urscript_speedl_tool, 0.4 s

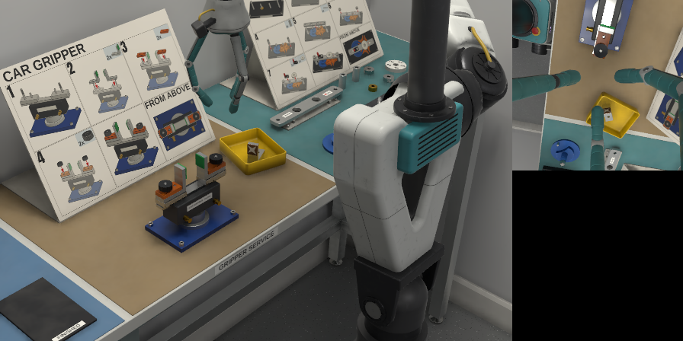R -38 744 1360, 0 100 0, -50 0 86, 44, tips 0 -28 199, 25 14 200, -25 14 199. Camera 976, 1 55 84, 100 -2 0

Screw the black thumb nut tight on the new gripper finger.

halt
